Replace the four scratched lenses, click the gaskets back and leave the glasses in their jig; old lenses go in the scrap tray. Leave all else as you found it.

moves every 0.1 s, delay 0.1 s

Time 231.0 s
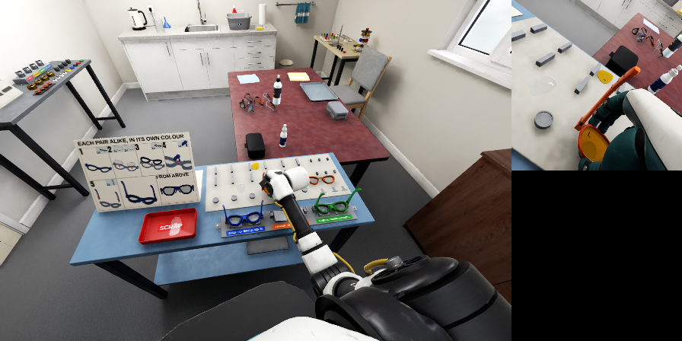C547 R514668377484599501473495596039t515519624i524573625m507573625r490543556l478542550e548633276 E477547

hold
hold
R500502500499499500500
R500505500498498499500
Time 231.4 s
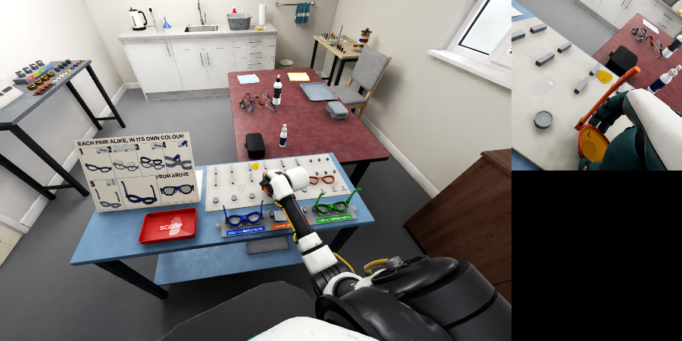C547 R514668377484599501473495596039t515519624i524573625m507572625r490543556l478542550e548633276 E477547

R500507500
R499507499499499500500
hold
hold
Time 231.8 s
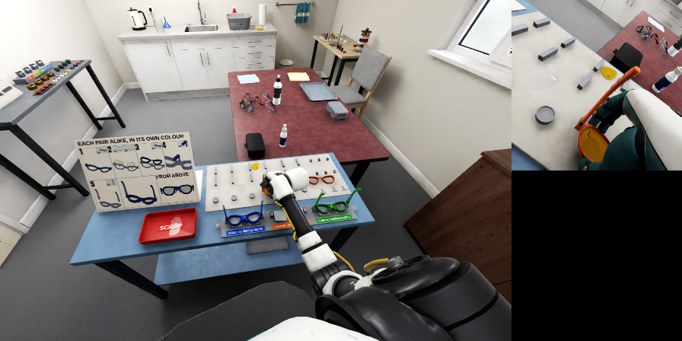C547 R514671377485599499471497596039t515519624i524573625m507573625r490543556l478542550e548632277 E477547

R500499499
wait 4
R500498498
hold
hold
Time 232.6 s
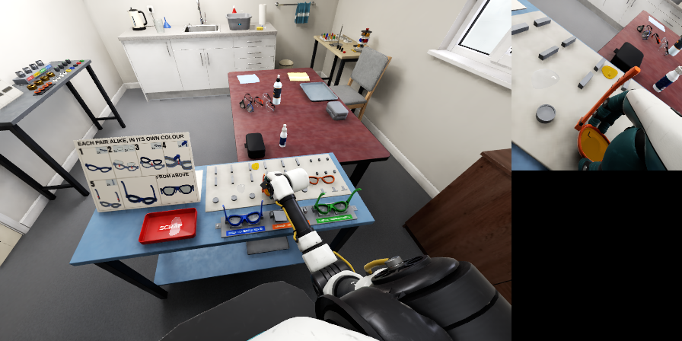C547 R515672377485599499471497596039t515519624i524573625m507573625r490543556l478542550e548632277 E477547

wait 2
R498499500
R498501501499501499500
R498502500
R499502499
